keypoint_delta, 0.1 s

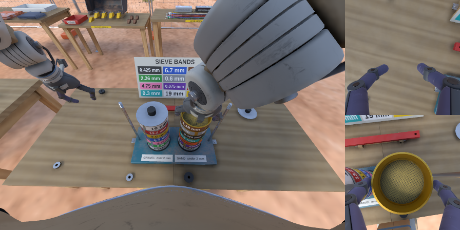R 82 319 232, 8 91 40, 98 -1 -19, 110, tips 0 -64 146, 0 62 147. L -375 354 346, -6 96 27, 97 0 24, 53, tips 0 35 146, 0 -34 147. Base. Camera 546, 0 80 60, 100 0 0

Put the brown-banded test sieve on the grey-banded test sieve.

R500488506488500503510500498t500495500i500507500 L500500500496500499504500501t500500500i500500500 B500500500
